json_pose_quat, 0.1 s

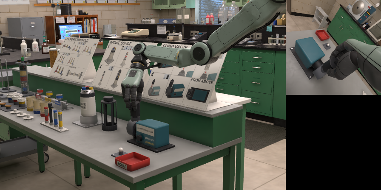R 700 100 163, 0 0 -100, -23 97 0, 36, tips 18 28 149, 31 82 150, 9 84 150, -13 51 67. Base. Camera -403 1423 578, 61 -76 -21, -78 -62 -2
{"arm": {"position": [0.700, 0.100, 0.163], "rotation": [0.001, -0.114, 0.993, 0.002], "gripper": 0.036, "thumb": [0.018, 0.028, 0.149], "index": [0.031, 0.082, 0.150], "middle": [0.009, 0.084, 0.150], "ring": [-0.013, 0.051, 0.067]}, "base": [0.000, 0.000, 0.000]}

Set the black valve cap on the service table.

{"arm": {"position": [0.700, 0.099, 0.165], "rotation": [-0.003, -0.170, 0.985, 0.000], "gripper": 0.020, "thumb": [0.023, 0.058, 0.140], "index": [0.029, 0.068, 0.146], "middle": [0.007, 0.069, 0.145], "ring": [-0.013, 0.050, 0.068]}}
